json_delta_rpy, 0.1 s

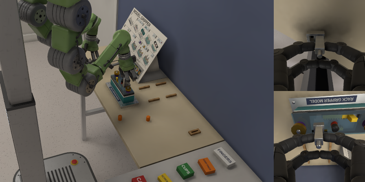R 419 -2 111, 21 -1 -98, 3 100 -1, 10, tips 18 -13 131, 18 12 131, -18 7 128, -18 -6 128. L 309 324 33, -17 -13 -98, 60 -80 0, 11, tips 19 14 131, 18 -13 131, -18 -6 128, -18 6 128. Base. Camera -173 -1188 1050, 38 70 -60, 90 -42 8

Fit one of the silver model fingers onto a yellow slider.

{"right": {"grip": 0.09, "index": {"index_x": 0.0, "index_y": 1.3, "index_z": -0.8}}, "left": {"position": {"x": 0.7, "y": -2.4, "z": 5.3}, "rotation": {"roll": 0.0, "pitch": 0.1, "yaw": 0.5}, "grip": 0.00}}
